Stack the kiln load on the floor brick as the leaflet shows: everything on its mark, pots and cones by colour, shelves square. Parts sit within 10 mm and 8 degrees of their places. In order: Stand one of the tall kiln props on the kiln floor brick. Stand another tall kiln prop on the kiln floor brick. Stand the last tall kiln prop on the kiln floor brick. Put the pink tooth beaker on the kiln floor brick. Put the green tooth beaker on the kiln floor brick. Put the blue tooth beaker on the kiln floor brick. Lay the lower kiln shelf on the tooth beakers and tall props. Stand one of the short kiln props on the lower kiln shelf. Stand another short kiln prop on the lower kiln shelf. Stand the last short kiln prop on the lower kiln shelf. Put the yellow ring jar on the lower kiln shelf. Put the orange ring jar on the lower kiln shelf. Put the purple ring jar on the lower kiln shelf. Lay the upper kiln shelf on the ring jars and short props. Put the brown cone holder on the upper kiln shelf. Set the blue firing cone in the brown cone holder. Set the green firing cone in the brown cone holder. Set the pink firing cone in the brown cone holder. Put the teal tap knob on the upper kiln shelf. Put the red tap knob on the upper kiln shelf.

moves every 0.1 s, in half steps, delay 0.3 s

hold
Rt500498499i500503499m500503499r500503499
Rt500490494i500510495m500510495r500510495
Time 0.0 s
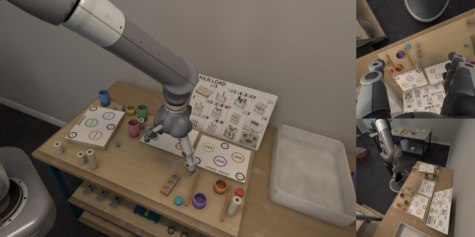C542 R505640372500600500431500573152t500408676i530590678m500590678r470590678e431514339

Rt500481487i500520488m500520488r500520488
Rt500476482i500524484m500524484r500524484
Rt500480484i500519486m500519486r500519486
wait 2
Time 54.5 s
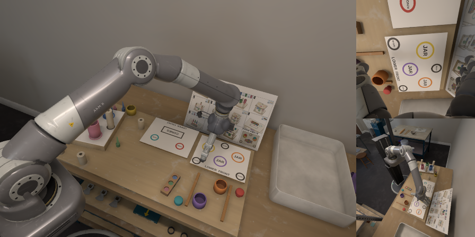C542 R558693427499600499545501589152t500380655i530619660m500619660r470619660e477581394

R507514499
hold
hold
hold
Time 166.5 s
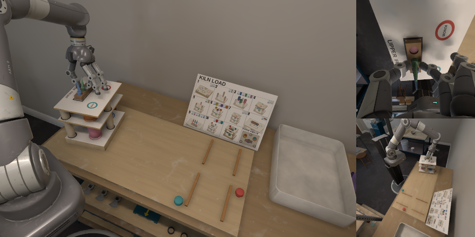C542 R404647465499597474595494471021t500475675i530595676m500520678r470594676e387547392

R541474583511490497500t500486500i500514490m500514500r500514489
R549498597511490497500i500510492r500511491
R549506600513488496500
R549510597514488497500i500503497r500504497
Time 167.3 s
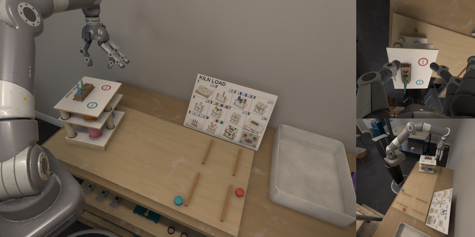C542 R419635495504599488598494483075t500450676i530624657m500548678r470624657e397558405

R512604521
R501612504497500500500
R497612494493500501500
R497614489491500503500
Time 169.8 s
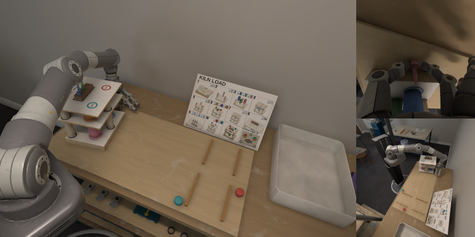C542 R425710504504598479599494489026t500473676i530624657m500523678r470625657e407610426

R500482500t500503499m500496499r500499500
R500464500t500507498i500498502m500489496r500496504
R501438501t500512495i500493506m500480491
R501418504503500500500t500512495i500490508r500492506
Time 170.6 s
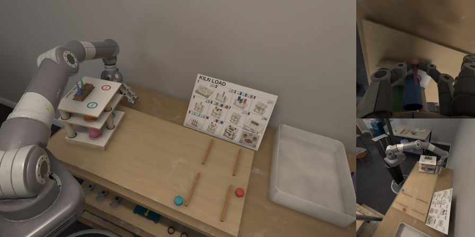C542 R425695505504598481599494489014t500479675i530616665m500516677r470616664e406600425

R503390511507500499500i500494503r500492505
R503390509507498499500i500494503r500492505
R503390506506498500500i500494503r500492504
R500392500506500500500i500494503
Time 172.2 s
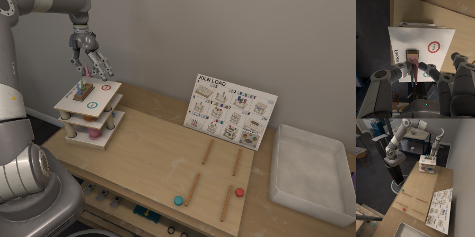C542 R407639476502598481597494478014t500479675i530596676m500516677r470595677e389549395

R500508500
hold
R500500500
hold
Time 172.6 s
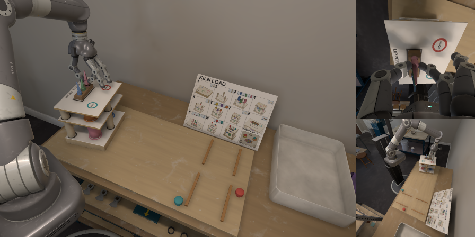C542 R405645474501598480597494478014t500479675i530596676m500516677r470595677e388549394

hold
hold
R501510499
R500518497
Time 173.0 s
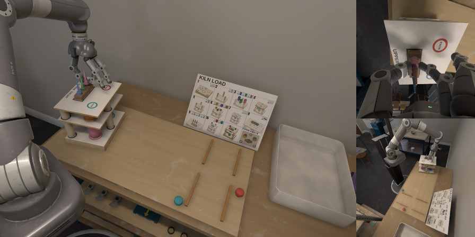C542 R405646474501598480597494478014t500479675i530596676m500516677r470595677e388549395

R499518499
R500512500501500499500
R501506499
hold
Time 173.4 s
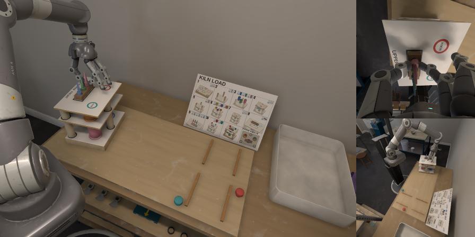C542 R405648473501598480597494478014t500479675i530596676m500516677r470595677e387549395

R500502500
hold
Rt500510497i500499500m500486495
R500500500t500503499m500495498
Rt500499500i500501500m500501500
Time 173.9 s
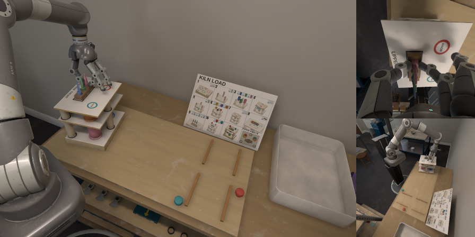C542 R405649473502598480597494478014t500479675i530596676m500516677r470595677e387550395

Rt500498500i500501500m500502500
R500496500t500497500m500503500
R500476500t500496500m500504500
R501450499t500487500i500514492m500514500r500515492
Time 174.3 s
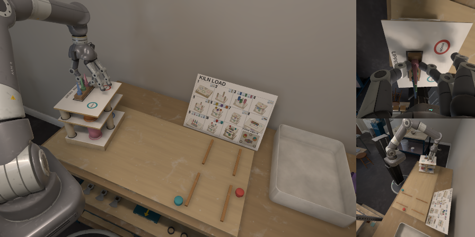C542 R405649473502598480597494478017t500477675i530596676m500518677r470595677e387550395

R503418497t500480500i500520488m500522501r500520488
R510400490500496500500t500481500i500522486m500521501r500521487
R535410467501486501500i500515489r500516489
R561440442501474501500t500494500i500509492r500511491
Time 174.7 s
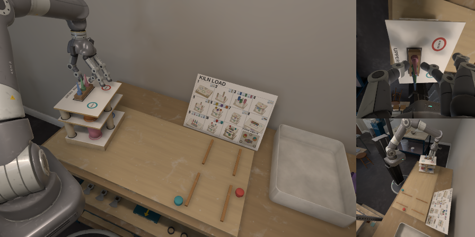C542 R405642473502598480597494478033t500470675i530603673m500526677r470602673e388548393

R580486424501466501500i500504496
R585524418503464500500i500503497r500504497
R585544418503464500500i500503497
R587546417503462500500e532466444
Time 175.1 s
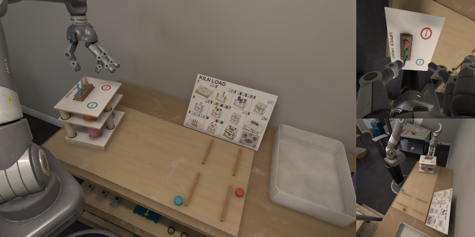C542 R415625464504598483600495492065t500455675i530619662m500543678r470621660e393538383

R587546417503462503500i500506494
R585546416503464503500
R587548417503464500500
R587546417503464500500
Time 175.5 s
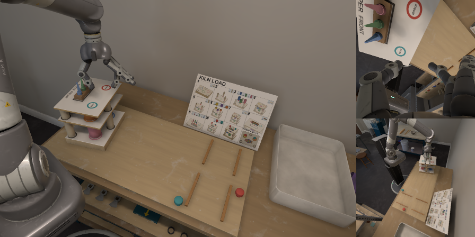C542 R434635446507599487598496521066t500455675i530617663m500544678r470625657e401529369

R585546418503464503500
R587546417503464503500
R587546417503464503500
R587546417503464503500
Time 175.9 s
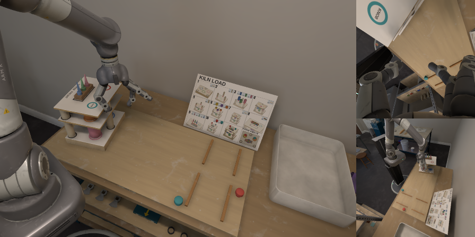C542 R453645428508599492588497547066t500455675i530619662m500544678r470624657e410524359

R585544418503464503500
R587546420501464501500
R585544421501464501500
R580542424500466503500e540514528
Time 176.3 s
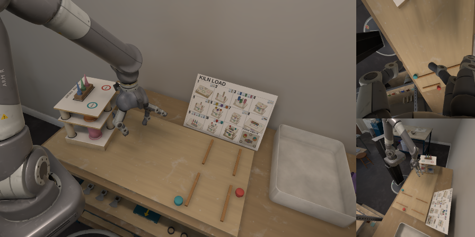C542 R472656409506600496572498570066t500455675i530619662m500544678r470624657e417523355

R578542425500466503500
R577542430500466503500
R575544431500468503500
R572548431500470503500
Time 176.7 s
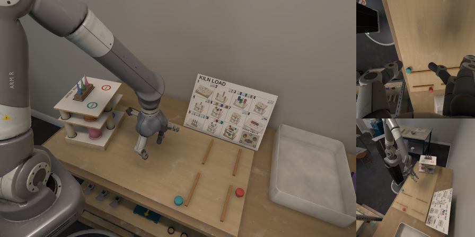C542 R492667390504600499547499588066t500455675i530619662m500544678r470624657e429526361

R571556432501470501500
R568568435501472501500
R561576445501476501500
R539574463500482500500
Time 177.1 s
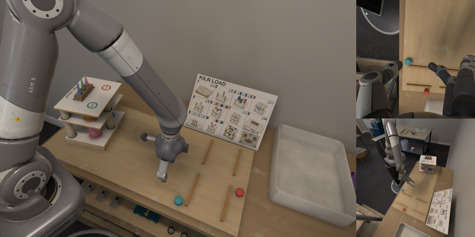C542 R506676377501600500528500596066t500455675i530619662m500544678r470624657e441530363

R520562481499490499500
R506542494
R500524500
hold
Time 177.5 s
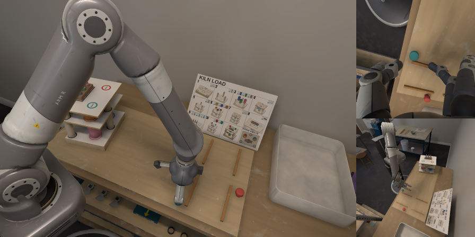C542 R517692366499600500512500599066t500455675i530619662m500544678r470624657e462539364

hold
hold
hold
R499526499t500506500m500494500
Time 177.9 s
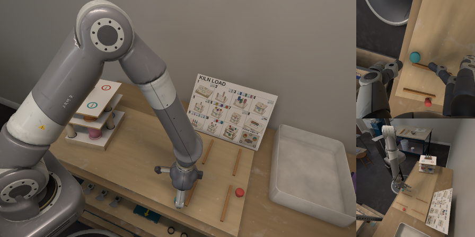C542 R518697366500600500512500599066t500455675i530619662m500544678r470624657e466543365

R497552497501500501500t500512500m500488500e534532509
R499556499m500488500e537536509
R500544500t500512500m500488500e531528504
R499524501t500512500m500488500e518514499
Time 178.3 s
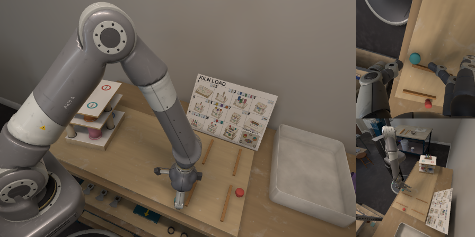C542 R517701365500600500512500599061t500457676i530619662m500541678r470624657e468544365

Rt500502500m500496499
Rt500509497i500503497m500485495r500496503
Rt500516494i500499500m500474490r500493506
R500496500t500523492i500496503m500467486r500493506
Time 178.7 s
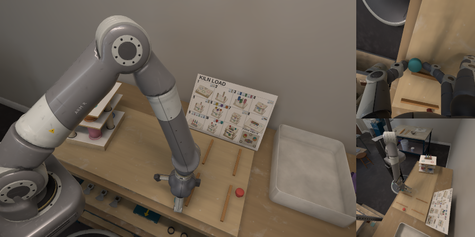C542 R517709365500600500512500599033t500470676i530619662m500526678r470624657e474551366

R500482500t500522492i500496503m500469487r500492506
R499462501t500523491i500497502m500469486r500492506
R493434504t500523492i500498501m500468486r500492506
R484412512i500499500r500492505
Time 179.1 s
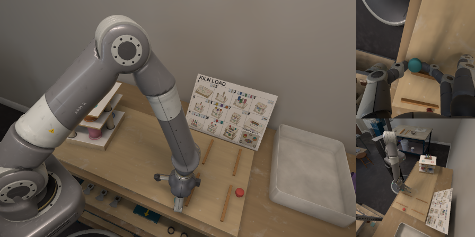C542 R517708365500600500512500599028t500472675i530612667m500523677r470618663e474550366

R468400525500502500500r500492505
R451400539499504501500
R434410549499504501500i500505497r500493504
R424422559499504501500
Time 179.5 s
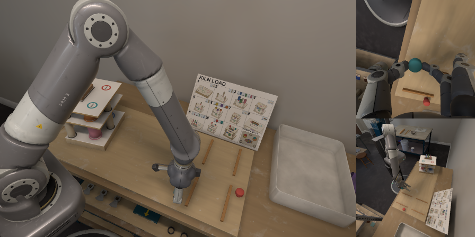C542 R515692367500600501512499599028t500472675i530604673m500524677r470608670e464541365

R416434566499504501500
R412444570499504501500
R408454571499504501500r500498501
R406460573499504501500
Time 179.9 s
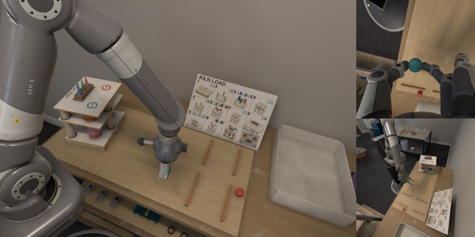C542 R500673379501600501515499599028t500472675i530607671m500524677r470600674e442529361

R406462573500504503500
R406460573500504503500
R406460573501506501500
R408462574501506501500
